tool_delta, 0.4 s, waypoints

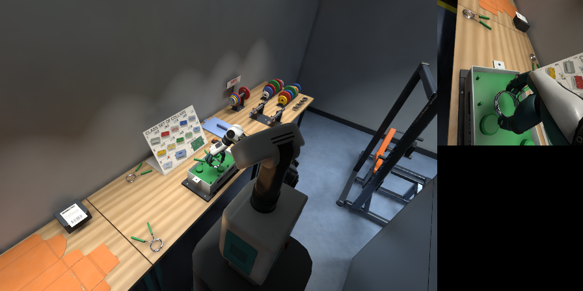R 35 937 933, -1 100 0, -95 -1 -30, 52, tips 15 14 124, 24 81 126, 6 81 125, -10 42 56, -22 42 51. Base. Camera 1099, 4 65 76, 100 -5 0

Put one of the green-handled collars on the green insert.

R496466498501500500485t502529493i499484498m500483496r500500500l500500500 B500500500
